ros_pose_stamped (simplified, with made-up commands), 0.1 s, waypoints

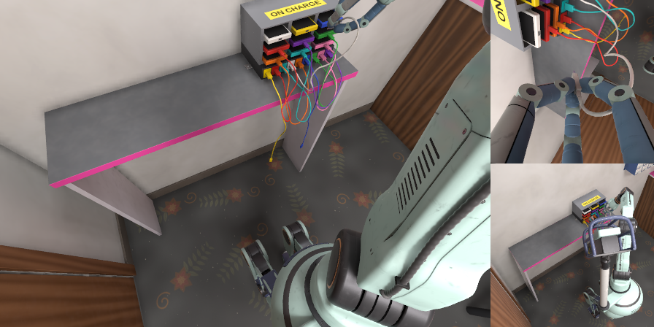R 423 -222 1101, 41 32 -85, -90 30 -32, 3, tips 0 -4 145, 7 12 147, -10 6 147. Base. Head -25 62. Camera 40 183 1389, 43 -20 -88, -42 -91 0
pose: {position: {x: 0.4234, y: -0.2223, z: 1.1015}, orientation: {x: -0.592, y: 0.758, z: -0.001, w: 0.272}}
gripper: {position: 0.0033}
thumb: {thumb_x: 0.0000, thumb_y: -0.0037, thumb_z: 0.1452}
index: {index_x: 0.0072, index_y: 0.0118, index_z: 0.1470}
middle: {middle_x: -0.0097, middle_y: 0.0062, middle_z: 0.1474}
base: {forward: 0.0000, left: 0.0000, turn_left: 0.000}
head: {pan: -0.436, tilt: 1.081}

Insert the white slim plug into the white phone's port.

pose: {position: {x: 0.4399, y: -0.1958, z: 1.0455}, orientation: {x: -0.576, y: 0.696, z: -0.122, w: 0.411}}
gripper: {position: 0.0016}
thumb: {thumb_x: 0.0000, thumb_y: 0.0128, thumb_z: 0.1342}
index: {index_x: -0.0059, index_y: -0.0068, index_z: 0.1366}
middle: {middle_x: -0.0040, middle_y: 0.0020, middle_z: 0.1445}
base: {forward: 0.0001, left: -0.0001, turn_left: 0.000}
head: {pan: -0.419, tilt: 1.063}
